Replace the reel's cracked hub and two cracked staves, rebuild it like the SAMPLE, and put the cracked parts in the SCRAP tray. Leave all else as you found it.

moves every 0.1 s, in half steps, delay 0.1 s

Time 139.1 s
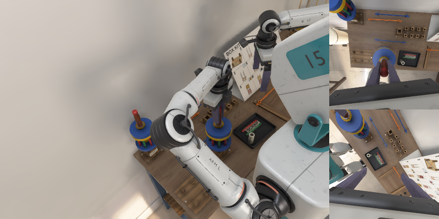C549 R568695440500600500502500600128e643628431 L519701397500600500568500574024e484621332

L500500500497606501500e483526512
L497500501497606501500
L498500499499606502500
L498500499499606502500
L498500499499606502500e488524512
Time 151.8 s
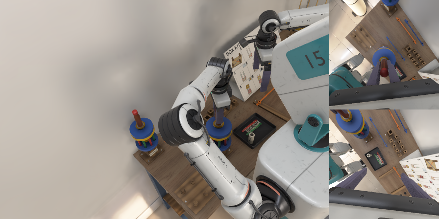C549 R568695440500600500502500600128e643628431 L519702397500600500494500600024e490616330

L498500499498606499500
L498500499498606499500
L501500498500606500500e478528509
L501500498499606502500
L500500500497606501500
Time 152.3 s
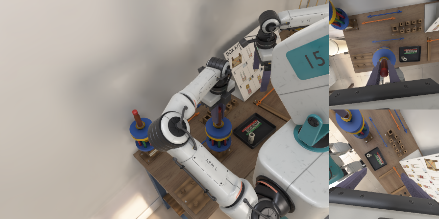C549 R568695440500600500502500600128e643628431 L519702397500600501581500559024e481624333

L498500499497606501500
L498500499497606501500e484526510
L498500499499606502500
L498500499499606502500
L498500499499606502500
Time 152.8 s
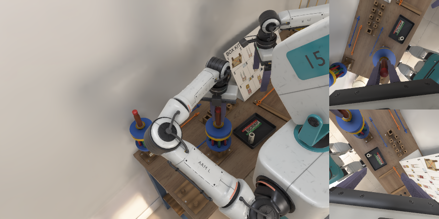C549 R568695440500600501502499600128e643628431 L520702397501600501589500454024e475634336

L498500499499606502500e492522512
L498500499499606502500
L498500499498606504500
L498500499498606504500
L500500500499608502500e497518510
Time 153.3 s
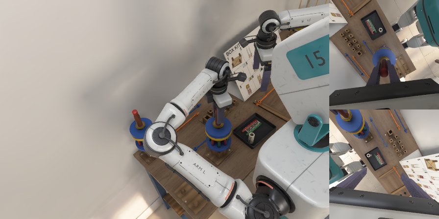C549 R568695440500600501502500600128e643628431 L519702397501600500510500400024e472642339

L500500500499608502500
L500500500501606503500
L498500499501606503500
L497500501499606502500e498516508
L499500502499606502500
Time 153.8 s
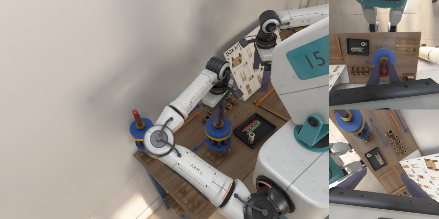C549 R568695440500600500502500600128e643628431 L519702397501600500428500431024e471647341

L500500500501606503500
L500500500501606503500
L499500502500600500514
L499500502500562500500e501502503
L500500500501522503500
